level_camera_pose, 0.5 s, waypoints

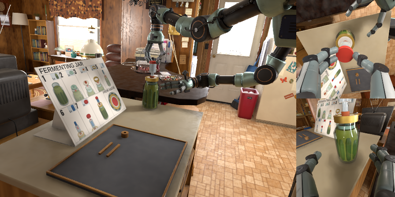R 129 293 1096, -93 23 -29, -30 0 95, 115, tips 0 -67 145, 12 65 147, -12 65 147. L 38 132 1072, -2 100 -2, 82 1 -58, 33, tips 0 25 145, 12 -25 146, -12 -26 147. Base. Camera 399, 2 31 95, 100 -6 0
R532573524407523471470500595115t500500500i500500500m500500500 L509533518498600498582501442033t500500500i500500500m500500500 B500500500

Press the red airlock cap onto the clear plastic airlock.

Rt500499500i500501500 L510533518498600498582501442052t500511500i500490500m500490500
